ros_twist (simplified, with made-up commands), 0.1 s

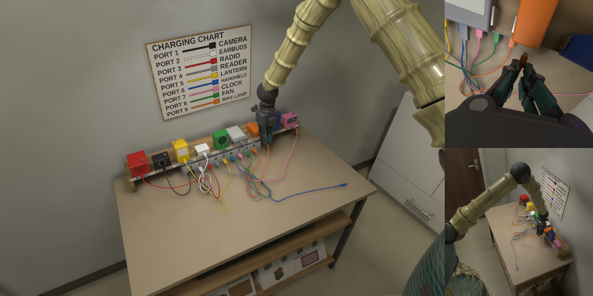R 500 -732 114, -2 3 -100, -82 -58 0, 11. Base. Camera 477 211 852, 18 -74 -64, -98 -19 -5

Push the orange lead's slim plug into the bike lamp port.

twist: {linear: {x: 0.000, y: 0.000, z: 0.000}, angular: {x: 0.00, y: 0.00, z: 0.00}}
gripper: {position: 0.000}
cmd_vel: {linear: {x: 0.000, y: 0.000}, angular: {z: 0.00}}
